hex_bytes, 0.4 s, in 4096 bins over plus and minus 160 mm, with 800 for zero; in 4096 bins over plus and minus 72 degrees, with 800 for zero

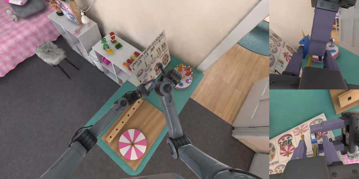R 150 695 318, -21 94 26, -82 -3 -57, 40. L 138 718 322, 85 -6 53, 52 34 -79, 48. Base. Head -6 69. Camera 886, 0 93 36, 100 0 0

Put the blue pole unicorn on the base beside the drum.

800800800800800800FF88008008008008008004D4800800800800800
